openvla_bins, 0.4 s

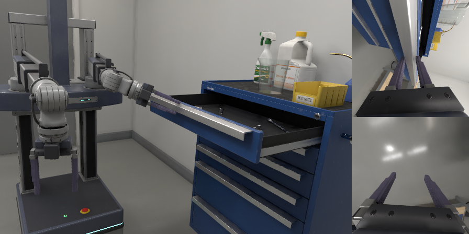R -312 186 741, -6 97 25, 97 0 23, 80. L -3 -36 1033, 92 37 11, 38 -93 -4, 29. Camera 1148, 6 -97 -25

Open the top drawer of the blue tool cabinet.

128 128 128 128 128 128 255 117 129 121 128 128 128 0
